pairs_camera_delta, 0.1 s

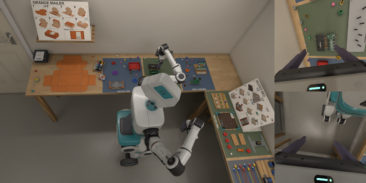R 350 330 1397, -10 50 86, -11 -86 49, 128. L 201 -307 1898, -14 29 95, 9 95 -28, 128. Base. Camera 2394, 10 -51 -86

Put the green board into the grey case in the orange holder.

R: position x=+0 y=+0 z=+0 | L: position x=-4 y=+45 z=-3 rotation rx=-11.4 ry=+1.7 rz=-1.7
